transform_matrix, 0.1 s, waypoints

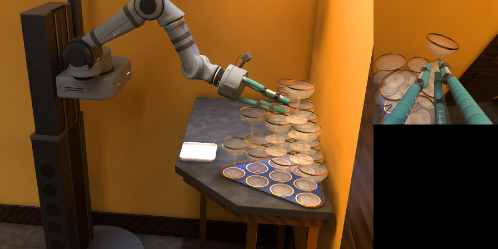R 737 -225 272, 94 -21 -28, 13 -54 83, 25. Base. Camera 672 -1604 801, -15 90 -40, 99 17 1
matrix: 0.322 0.126 0.938 0.737 0.814 -0.542 -0.207 -0.225 0.483 0.831 -0.278 0.272; gripper: 0.025
base: 0.000 0.000 0.000

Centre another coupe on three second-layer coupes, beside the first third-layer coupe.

matrix: 0.323 0.127 0.938 0.692 0.815 -0.542 -0.207 -0.174 0.482 0.831 -0.278 0.286
